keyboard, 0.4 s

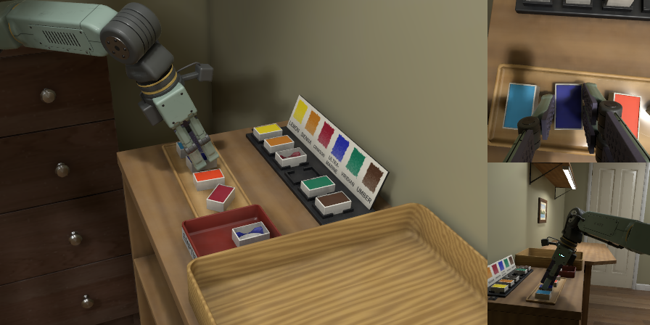R -74 505 860, 37 91 17, 43 0 -90, 29. Camera 1362, 0 52 85, 100 -1 0

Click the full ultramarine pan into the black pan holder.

> d1 r11 x14
